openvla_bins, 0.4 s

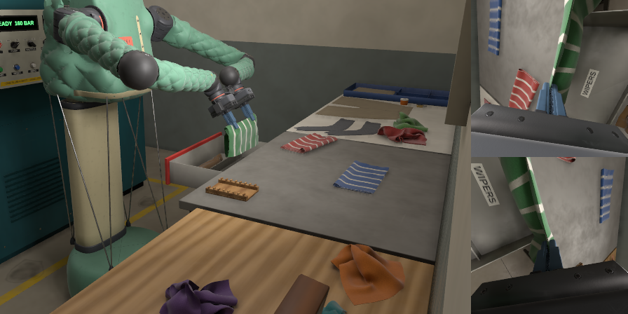R -4 -121 1804, 50 87 3, 74 -41 -53, 3. L 67 -165 1934, 45 89 -6, -74 41 54, 4. Base. Camera 1393, 2 -95 -32

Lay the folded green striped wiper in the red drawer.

134 129 156 130 126 133 0 133 128 155 131 124 134 13 128 128 128
